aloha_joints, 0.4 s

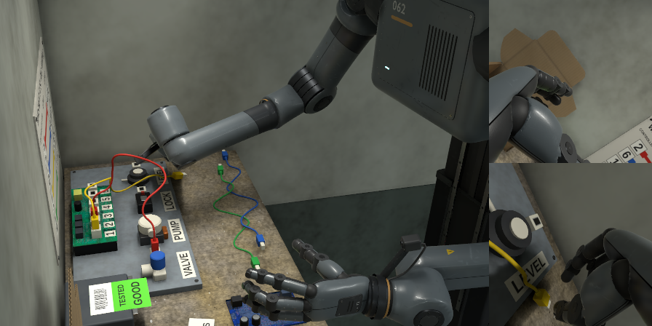R joints 4 29 -13 83 -16 -106 82, 410 -497 62, -42 -18 -89, 12 -98 15, 12, tips 17 26 123, 25 66 124, 6 44 74, -13 40 66. L joints -30 30 -26 119 19 16 84, 447 137 218, 47 -88 8, -88 -47 -4, 96, tips 17 13 122, 29 -106 123, 6 -107 125, -18 -107 121. Torso joints 792. Base. Camera 788 773 788, -36 -80 -49, -92 40 2
[-0.518, 0.516, -0.456, 2.081, 0.340, 0.276, 1.462, 1.00, 0.017, 0.013, 0.122, 0.029, -0.106, 0.123, 0.006, -0.107, 0.125, -0.018, -0.107, 0.121, 0.062, 0.504, -0.224, 1.455, -0.287, -1.849, 1.429, 0.13, 0.017, 0.026, 0.123, 0.025, 0.066, 0.124, 0.006, 0.044, 0.074, -0.013, 0.040, 0.066, 0.792, 0.000, 0.000, 0.000]

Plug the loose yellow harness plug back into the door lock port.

[-0.516, 0.516, -0.456, 2.079, 0.340, 0.276, 1.462, 1.00, 0.017, 0.013, 0.122, 0.029, -0.106, 0.124, 0.006, -0.107, 0.125, -0.018, -0.107, 0.121, 0.063, 0.499, -0.231, 1.433, -0.291, -1.832, 1.441, 0.13, 0.017, 0.026, 0.123, 0.025, 0.066, 0.124, 0.006, 0.044, 0.075, -0.013, 0.041, 0.066, 0.792, 0.000, 0.000, 0.000]
